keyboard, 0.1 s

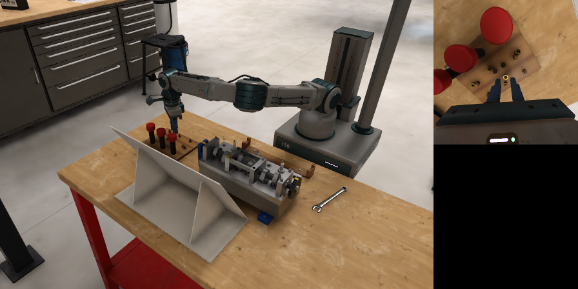R -176 727 1131, 0 100 1, -36 -1 93, 20. Base. Camera 783, 0 58 81, 100 0 0

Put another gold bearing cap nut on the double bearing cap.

> f8
